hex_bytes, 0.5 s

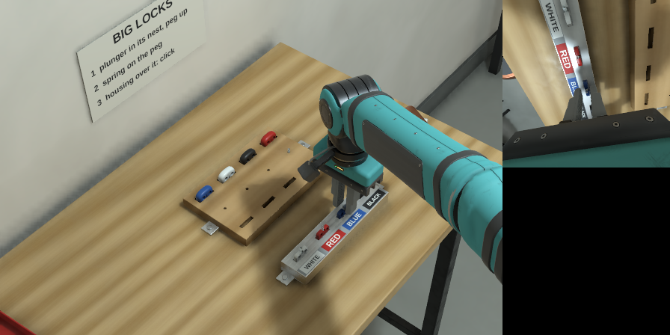R 128 1090 950, 0 100 0, -76 0 65, 16. Camera 1141, -2 72 69, 100 3 0

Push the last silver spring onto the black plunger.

7829566B7800800800DAF
